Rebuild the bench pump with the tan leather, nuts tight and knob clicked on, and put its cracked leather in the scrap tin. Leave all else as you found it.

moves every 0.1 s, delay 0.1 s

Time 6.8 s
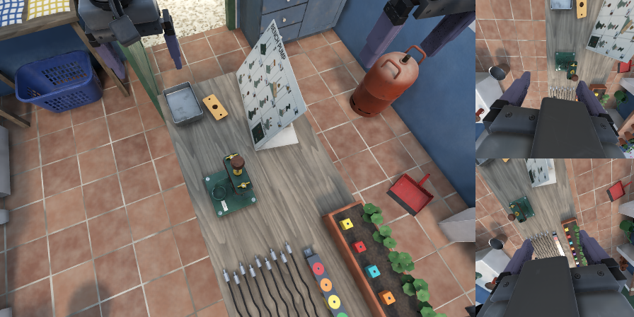C569 R563568319500600500598500522094e605498255 L461583327500600500598500522094e435509254

B501527431
B502529427
B502530423
B502531421
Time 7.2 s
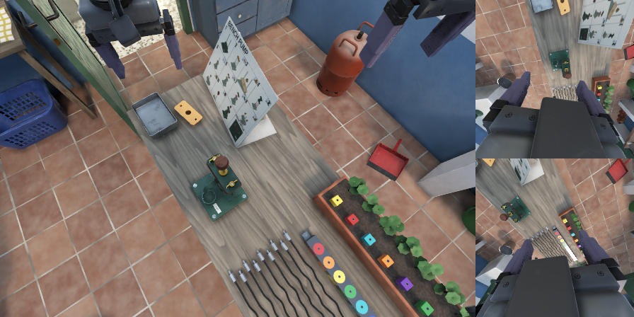C569 R563568319500600500598500522094e605498255 L461583327500600500598500522094e435509254

B502531419
B503532419
B503532419
B502531420
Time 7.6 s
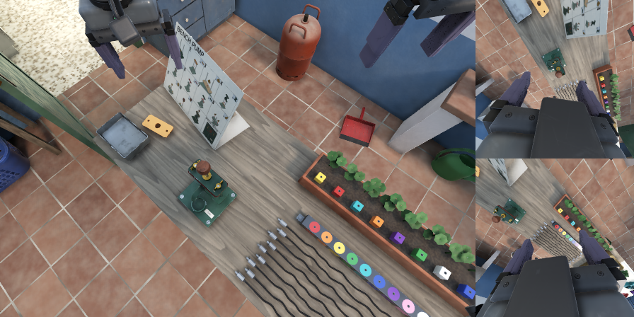C569 R563568319500600500598500522094e605498255 L461583327500600500598500522094e435509254

B502530423
B502529426
B502527430
B502525434
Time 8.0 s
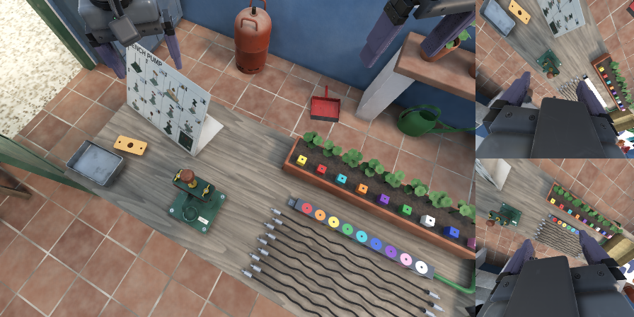C569 R563568319500600500598500522094e605498258 L461583327500600500598500522094e435509252

B501523440
B501521446
B501519453
B500515461
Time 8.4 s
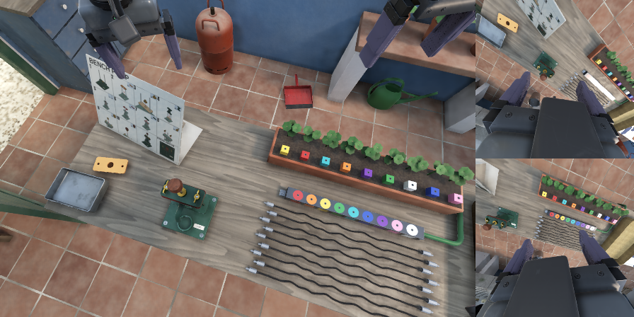C569 R563568319500600500598500522094e605498255 L461583327500600500598500522094e435509254

B500512469
B500509477
B500506485
hold
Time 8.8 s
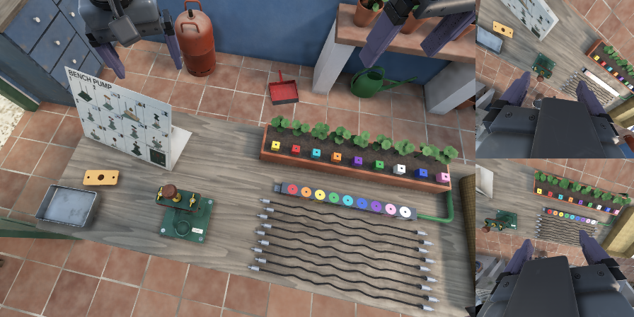C569 R563568319500600500598500522094e605498255 L461583327500600500598500522094e435509254

hold
hold
B500500499
R503500500500501500500
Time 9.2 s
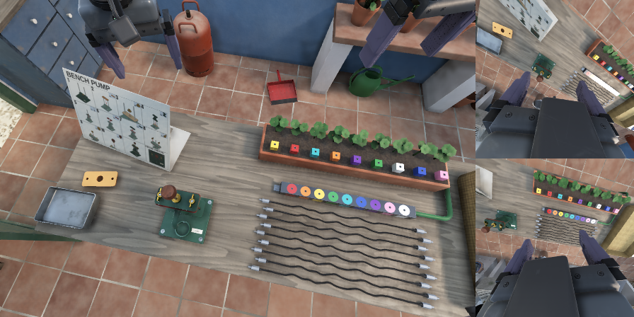C569 R563568319500600500598500522094e605498255 L461583327500600500598500522094e435509254

R509499501501502501500
R516498501502504502500
R522498501503506503500e518504487
R527499500504508504500e522506483
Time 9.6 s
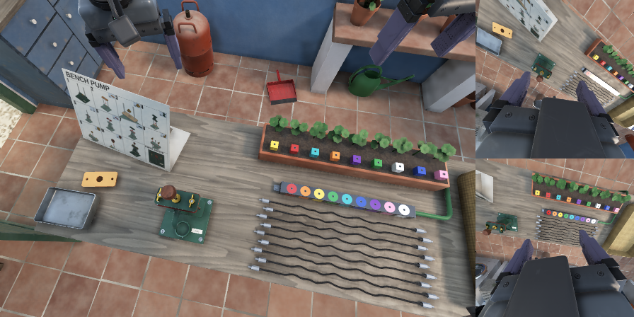C569 R570567320497600503599502516094e610499252 L461583327500600500598500522094e435509254

R531500499504509505500e526510481
R534503498504510506500e529514480
R536507498504510507500e532518479
R535512496503510508500e534522479
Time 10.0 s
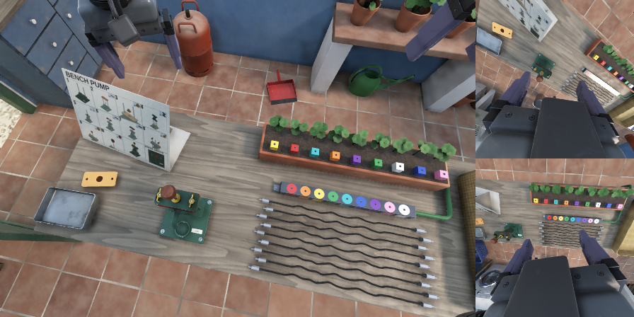C569 R584568319489599510599511502094e623505243 L461583327500600500598500522094e435509254

R532516495503510510500e535528479
R527521495503510511500e535534481
R520527495502509511500e533539484
R512531497501507512500e530542488
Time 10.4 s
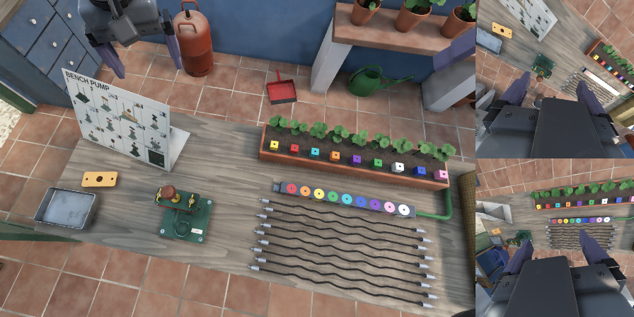C569 R596577317475595516595527488094e639520235 L461583327500600500598500522094e435509254

R501534498501505513500e527547493
R490535499500503514500e524550498
R479535501500501514500e518551505
R468532503500499513500e513550511
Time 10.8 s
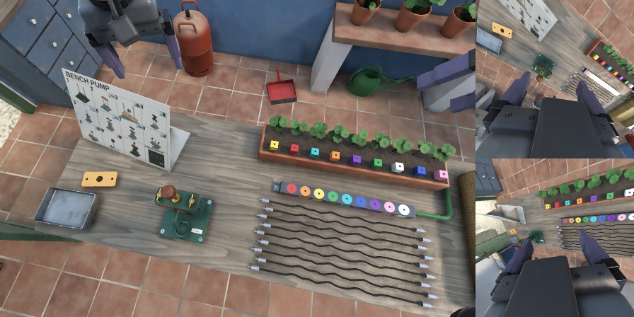C569 R593593317456588518587547484094e649542234 L461583327500600500598500522094e435509254

R459529502500497512500e508548516
R452524502500495511500e503545522
R446519501501494510500e498540528
R443514499501492508500
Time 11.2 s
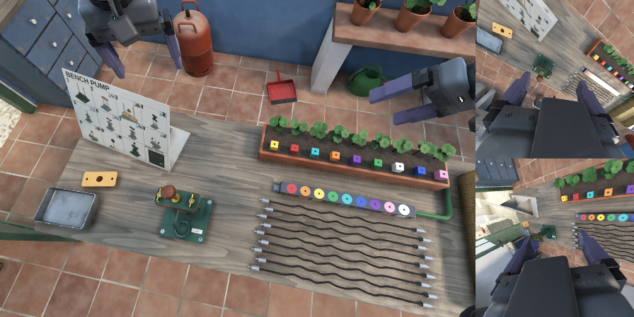C569 R572604318441579515579561489094e650562244 L461583327500600500598500522094e435509254

R442508497501491507500e490529532
R444506495501491506500e487523531
R447502492502491505500e486518530
R451501490502491504500e485513529
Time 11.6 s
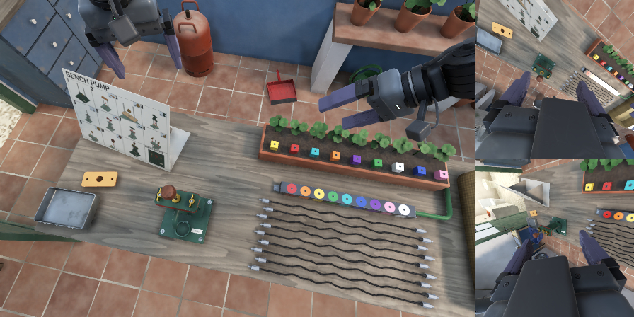C569 R547606315432573507573568501094e645573258 L461583327500600500598500522094e435509254

R457499489502492503500e485508527
R462498489502492502500e486505522
R469499490502493501500e487503520
R476499492502495501500e489501517
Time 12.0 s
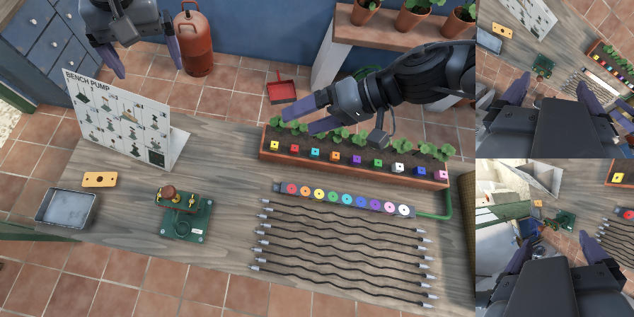C569 R530606310430571501571570512094e638576268 L461583327500600500598500522094e435509254

R483499493501496500500e492500511
R489499495
R495499498500499500500
hold
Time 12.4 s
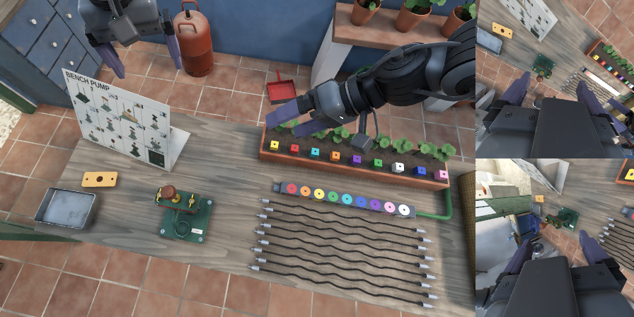C569 R525606308430571499570570515094e635576272 L461583327500600500598500522094e435509254

hold
hold
R493506495501496501470 L495509492499510499470
R486513490503492501500 L491518484498521498500
R480518486504490500500 L487521479497527497500
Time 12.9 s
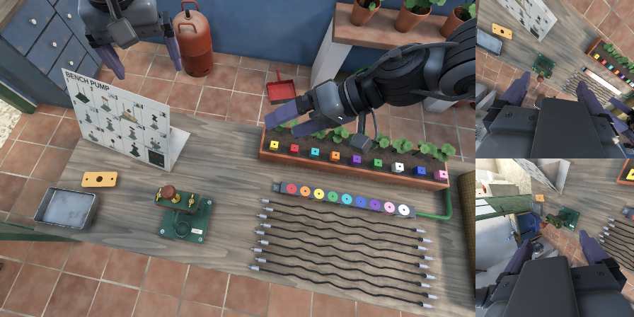C569 R523607307429571497569570519094e634577273 L459586324501600499599499512094e430509252

R478521485505488499500 L487521478498530496500
R475524484506486499500 L487520477499532495500e468504491
R473527482506484498500 L486518476499532495500e469506490
R473529481507484497500 L487518476500532494500e468510490
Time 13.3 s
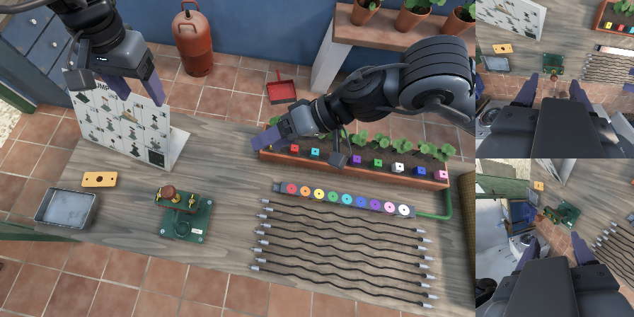C569 R513617300431572489564567538064e626583281 L454595314506600495594493466064e416510248

R473529480509483496500 L487519476501532494500e467511489
R472529480510483494500 L486522476501532493500e465516490
R472529482511484493500 L486526476502532493500e465518489
R473530482512484493500 L486533476504531493500e463525489
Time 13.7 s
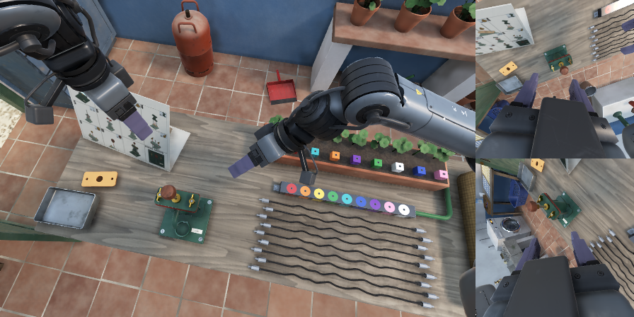C569 R501630291441579482556556562064e610589291 L448604304512599492566486426064e401517243

R474530482513483493500e457504520 L487540475505531492500e464529490
R474529483514484492500e454493521 L487548476505530492500e465536491
R474528484515485491500e451490520 L487554478506528493500e468542493
R476527485515485491500e448487518 L488558480506525494500e472543493
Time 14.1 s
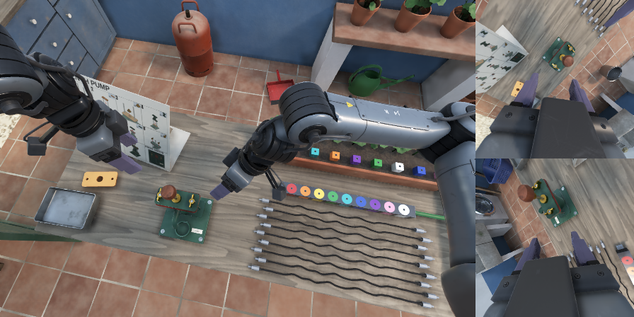C569 R489644284454588486543535583064e590588299 L442623293520598492524487404064e386533239

R477525486514486492500e448485514 L489558481506522495500e475545493
R480522488514487492500e449481510 L490557483506519496500e481541493
R483519489513489493500e452484506 L492552486506516496500e484539493
R486515492510491494500e460491501 L494540489505511497500e490531493
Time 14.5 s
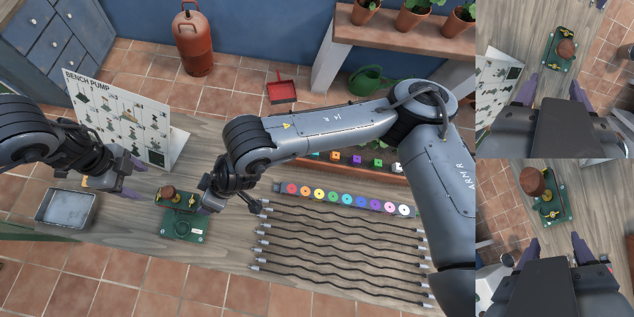C569 R479654278467595498526511596064e568581304 L438648285525597494492496400064e378551236

R489512494508493496500e467491499 L495528493503507498500
R494507497505496498500 L497514497502504499500
L500504500
L500500500500500500500
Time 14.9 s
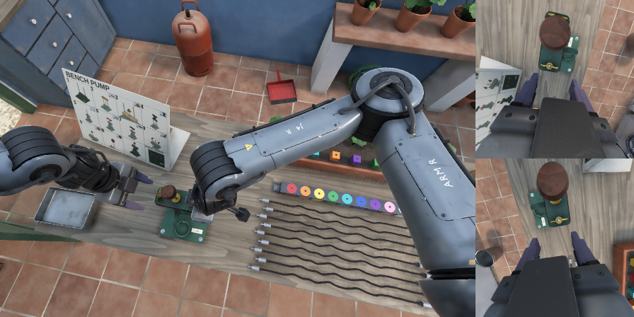C569 R476658275472596505518500598064e559578303 L436658283527596495482500402064e376556235

L500500500
R499499500
hold
hold
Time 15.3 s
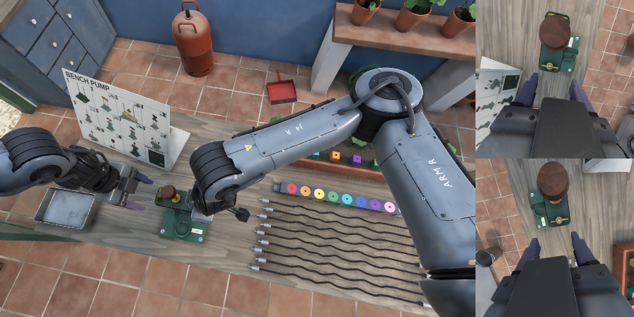C569 R475658275472596505518500598064e559578303 L436658283527596495482500402064e376556235

R499500500
hold
hold
hold
R496511500 L515511501
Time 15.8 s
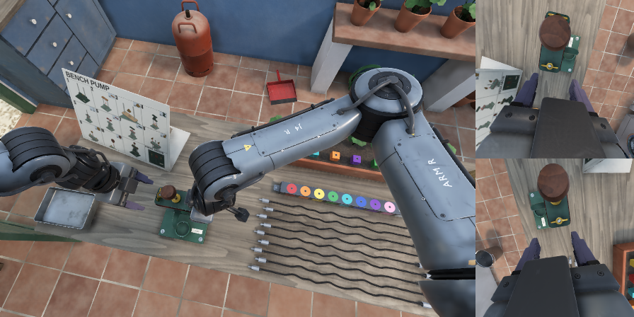C569 R475658275472596505518500598064e559578303 L436658283527596495482500402064e376556235

R493522500500500499500 L528521501
R495523500 L528522497
R496517501 L519516494
R495510501 L510510493
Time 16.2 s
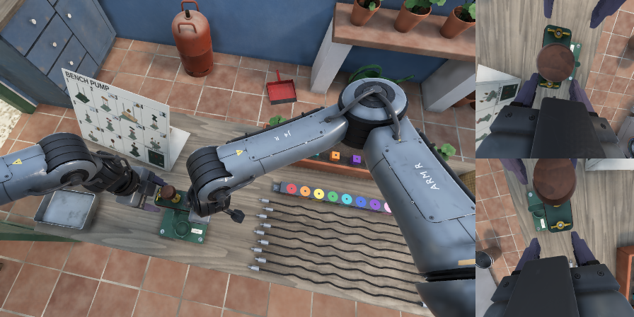C569 R473667276473596505518500598064e556584302 L447667282527596495482500402064e380561243

R495505500 L501505495
R491502501 L492502498
R487501502 L487501501
R485500503 L482500502
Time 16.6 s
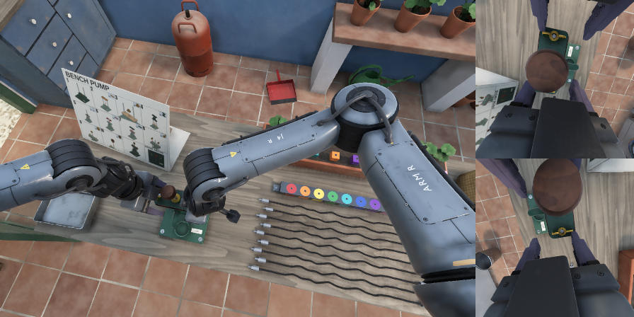C569 R470669276474596505518500598064e553585301 L446668280528596495481501402064e379562242

R479498503 L477500503
R475497501 L476500501
R482499497e484497497 L482500497e491505487
R486500491 L486501492e489505484
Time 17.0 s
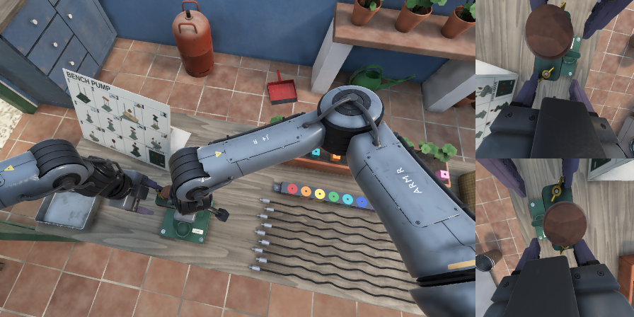C569 R461668276473596505518500598064e546585300 L437668280527596495482500402064e376562237

R486500487 L487500487e491502484
R495500481 L495500481
R507500477 L507500477
R524501480 L523501480
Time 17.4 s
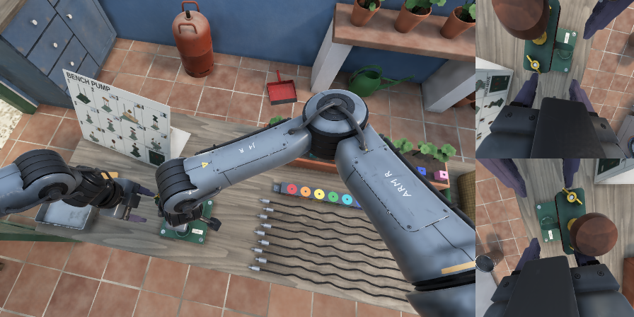C569 R460669269473596505518500598064e542586298 L436669273527596495482500402064e373564230

R534501490 L533500490
R534500505 L534500505
R524500517 L525500516
R506500524 L506500524
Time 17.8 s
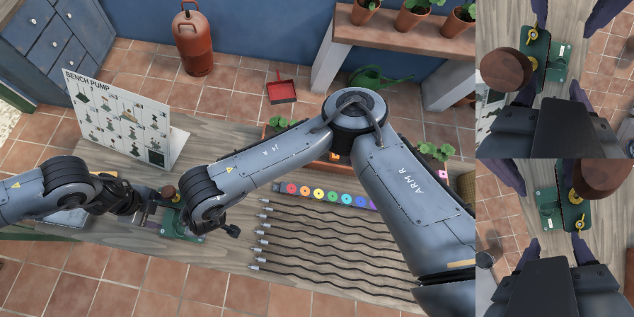C569 R473669269473596505518500598064e554586301 L448669274527596495482500402064e377565239

R489500525 L489499526e506494508
R473500519 L473499519e497495495
R465499508 L464500509e489497484
R467499493e469498493 L467501493e487498478
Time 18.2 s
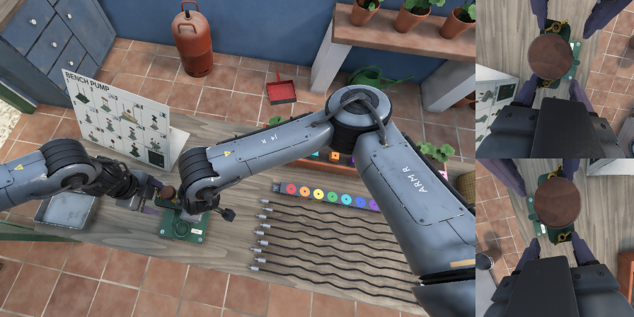C569 R462668277473596505518500598064e549585300 L437668281527596495482500402064e377563238

R477500482e474499493 L478500482
R496500477 L496500476
R513500475 L513501475
R529501482 L529501482
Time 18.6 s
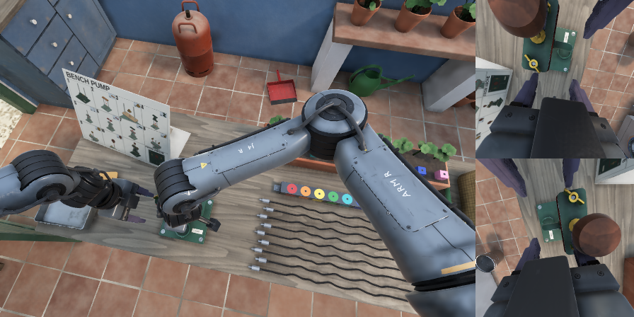C569 R460668268473596505518500598064e543586298 L436668272527596495482500402064e373564230

R536501493 L536500493
R532501508 L532500507
R521500518 L521500519
R502500525e513494504 L502499525e511496517
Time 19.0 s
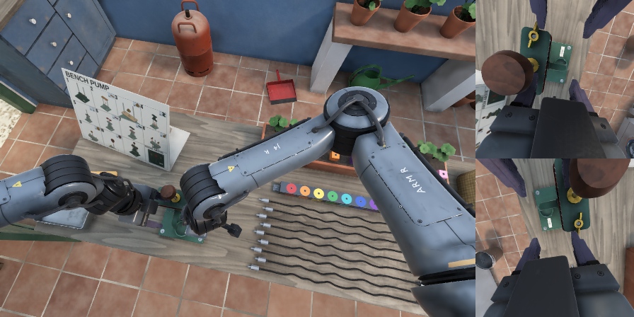C569 R473668271473596505518500598064e555586301 L449668276527596495482500402064e378565239

R485500525e496494501 L486499525
R470500516e479497497 L470499517
R463499505e470499494 L463500505
R468499491e470501492 L468500490
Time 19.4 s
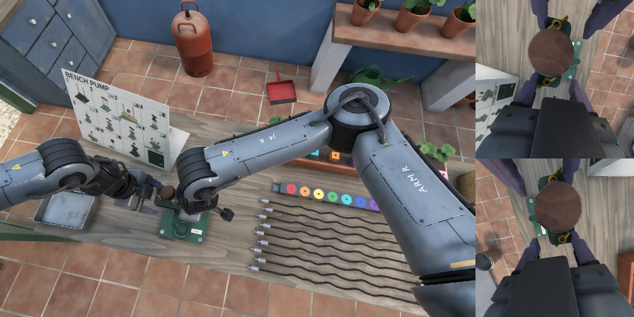C569 R463668277473596505518500598064e547584300 L438668281527596495482500402064e376563237

R481500480e478503493 L481501480
R501500475e492503497 L501501475
R517500475e507503502 L517501476
R531501485e521503506 L531500485
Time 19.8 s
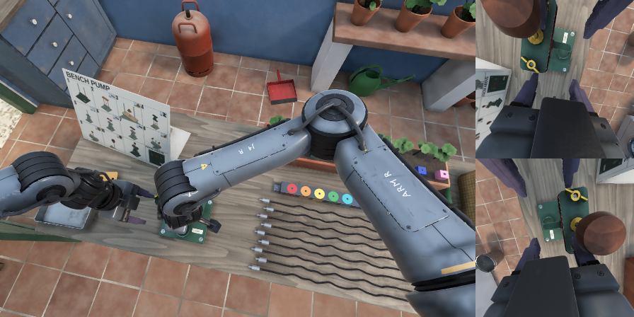C569 R461668268473596505518500598064e543586299 L437668272527596495482500402064e373563230

R537501496e530501508 L537500497
R531501511e531498508 L530500510
R517500521 L517500521
R497499525 L497499525
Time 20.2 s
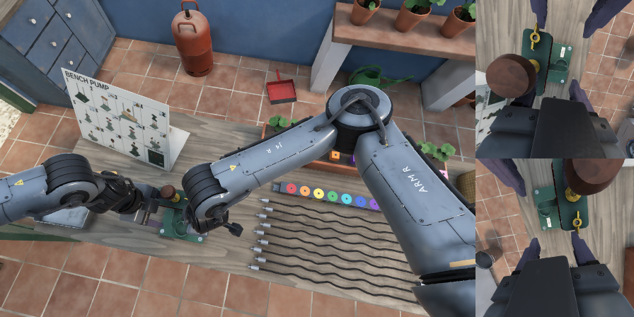C569 R473668270473596505518500598064e555585302 L449668275527596495482500402064e378564240

R481499523 L482499523
R467500514 L468500514
R463500502 L463500503
R471500488 L471500488e487496478
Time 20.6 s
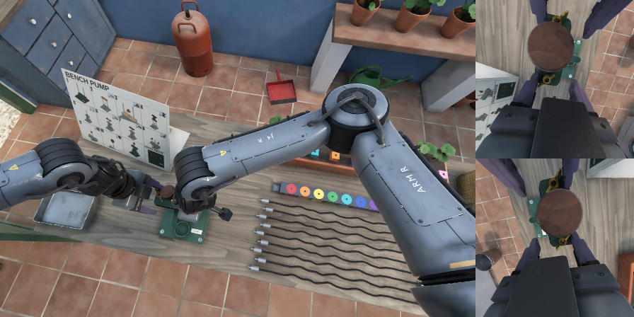C569 R462668277473596505518500598064e547585300 L437668281527596495482500402064e376564236

R485500478 L485500478
R505500475 L505501475
R521500476 L520501477
R533500488e523501507 L533500488
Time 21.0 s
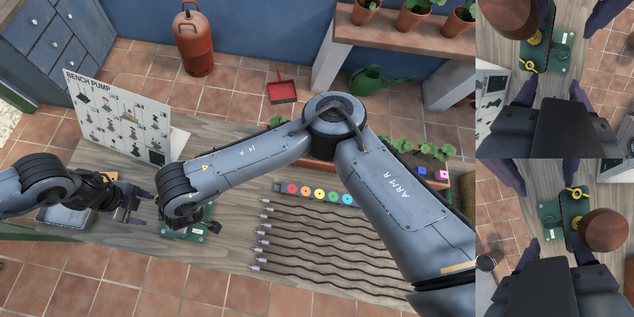C569 R462668267473596505518500598064e544587298 L438668272527596495482500402064e373564231

R536501500e530497509 L537500500
R528500514 L528500513
R513500522 L513500522
R493500525 L493500525
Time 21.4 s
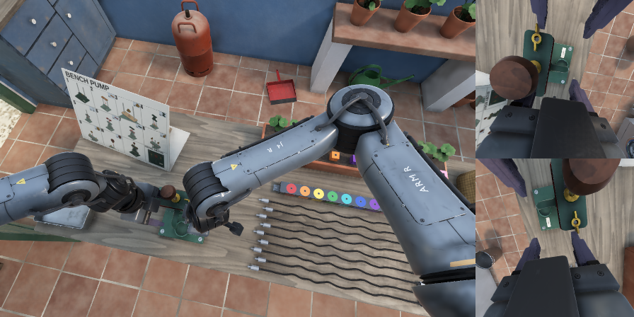C569 R473668271473596505518500598064e555585302 L449668276527596495482500402064e378565240

R478500522 L479499522e501494500
R471499511 L471499512
R472499501 L471500502
R481501494 L480501494
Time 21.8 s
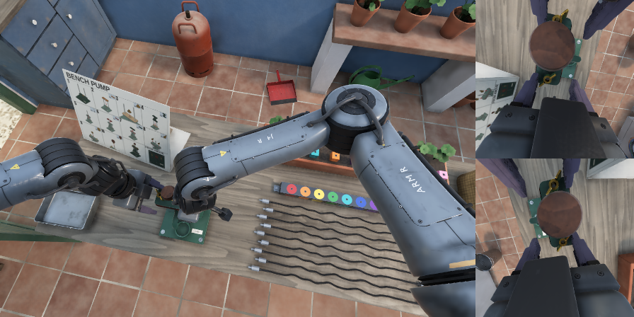C569 R463669277473596505518500598064e548585300 L438669281527596495482500402064e377563237

R489500493 L489500493
R495500497 L496500497
R499500501 L499500501
R502500505 L502500505
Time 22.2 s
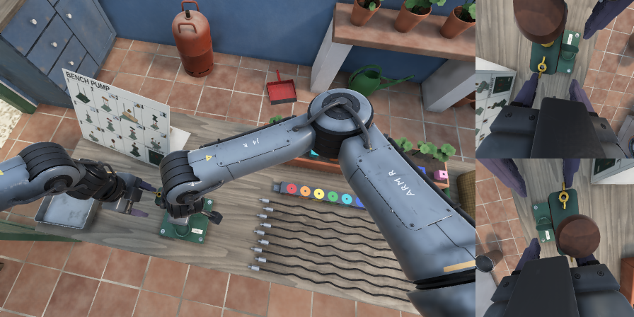C569 R460669275473596505518500598064e544586299 L435669280527596495482500402064e375563235

R505500508 L505500508
R510500508 L510500508
R515500507500501500500 L515500507500501500500
R516500508500506500500 L516500507500506500500
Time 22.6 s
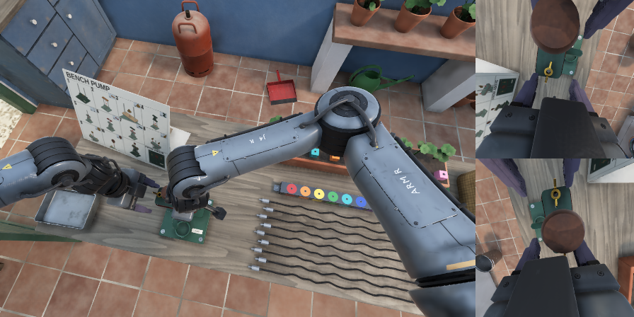C569 R464669278473596505519500598064e549585300 L439669283527596495481500402064e377564239

R513499508500510500500 L513500508500511500500
R507501505500512500500e505499502 L507501505500513500500
R503503502500512500500 L503502502500512500500
R500502499500508500500 L500501500500507500500
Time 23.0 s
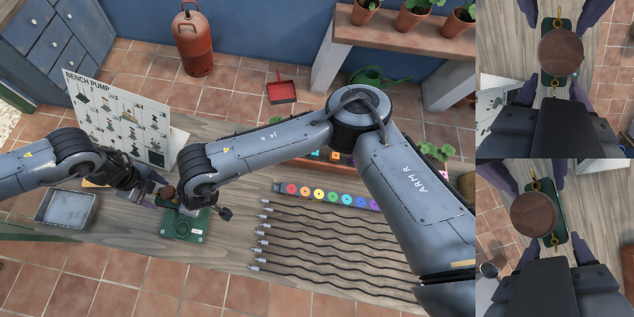C569 R467669281474596510535500594064e552585301 L443669285526596490465500407064e382563245

hold
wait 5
R501501500
hold
hold
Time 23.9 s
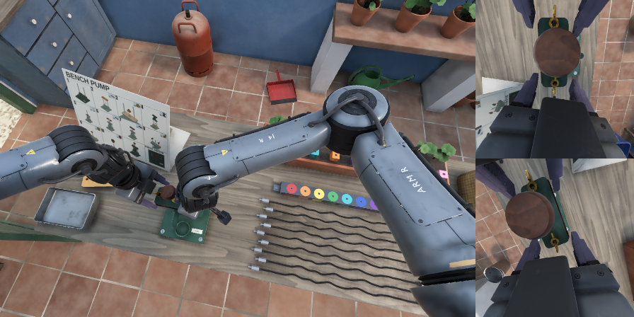C569 R467669280474596510537500593064e551586301 L443669285526596490463500407064e382563245

hold
R500500500500500500460 L500500500500500500460
R500500500500500500460 L500500500500500500460
R500500500500500500460 L500500500500500500460
hold
L500500500500500500460
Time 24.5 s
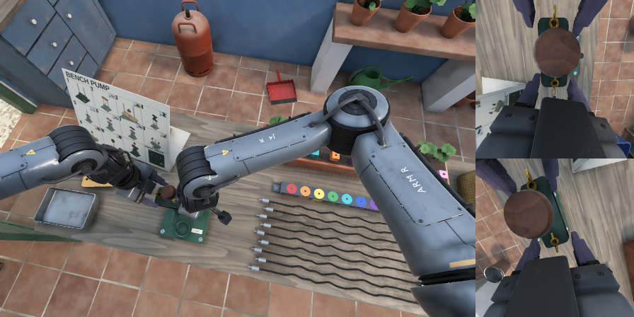C569 R468669280474596510537500593063e551586301 L443669285526596490463500407042e382563245

R500500500500500500460 L500500500500500500466
R500500500500500500460
R500500500500500500473
hold
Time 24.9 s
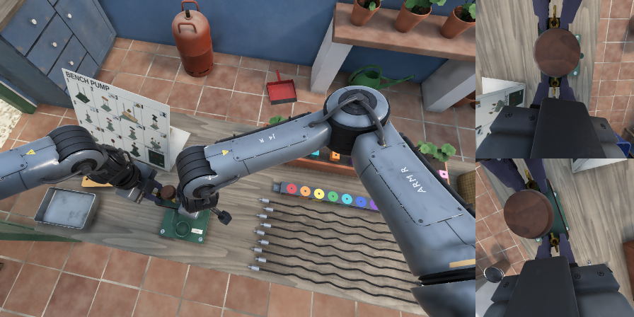C569 R468669280474596510537500593015e551586301 L443669285526596490463500407024e382563245

hold
hold
hold
hold
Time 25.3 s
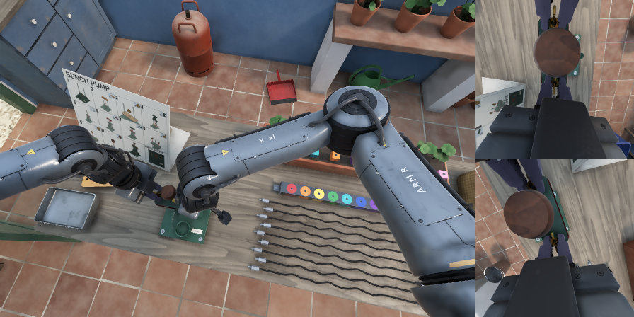C569 R468669280474596510537500593015e551586301 L443669285526596490463500407015e382563245

hold
R500499500500496500500 L500500500500496500500e499497499
R500498500500489500500 L500499500500489500500
R500497500500485500500 L500498500500485500500
R500496500500486500500 L500496500500486500500
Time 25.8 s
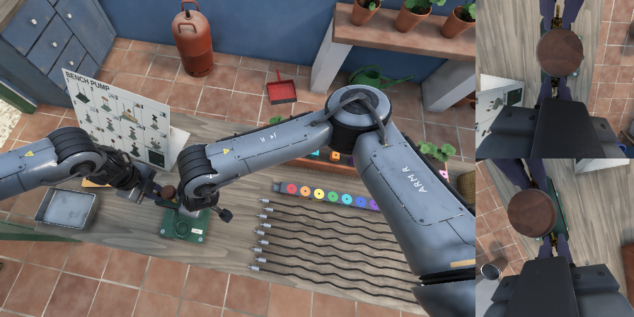C569 R468669280473596508527500596015e553585301 L443669285526596493473500404015e381563243

R500494501500489500500 L500494500500490500500
R500492501500493500500 L500493500500493500500
R500493500500496500500 L500493500
L500496500500499500500
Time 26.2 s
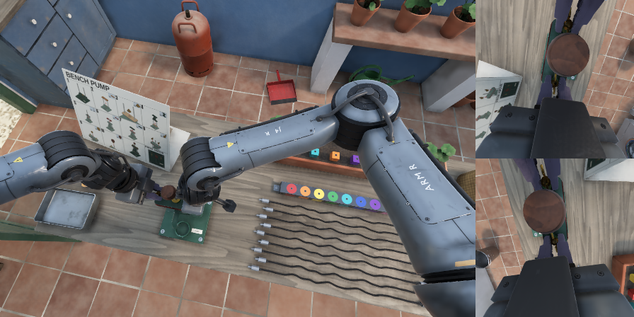C569 R468666280473596503512500599015e554583302 L443666285527596497487500401015e379562241

hold
hold
R497499487 L497499487
R495498473 L494499472
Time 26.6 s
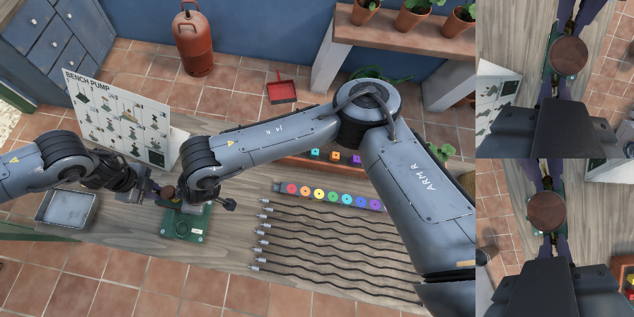C569 R468666280473596503512500599015e553583302 L443665285527596497487500401015e378562239

R492502460e479504495 L491502460
R493508457e475508492 L491508458e484504470
R494521464e479517490 L492521465e488514476
R496535475e486524489 L494535474e493525485
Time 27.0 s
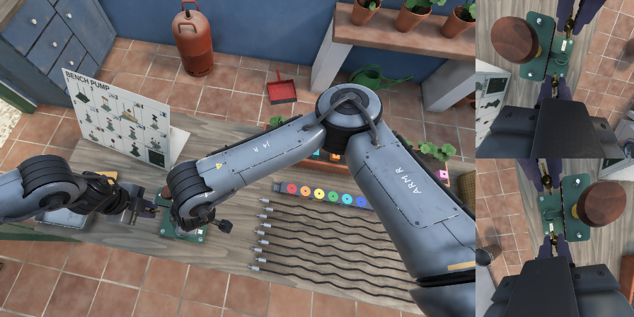C569 R465668263472596503512500599015e544587298 L439668268527596497487500401015e371565227

R498544487e495527490 L498544486
R500547495e501526491 L500547496
R500548500e503525491 L500548501500500500500e508529509
R500548501e502525490 L499548500e508533506
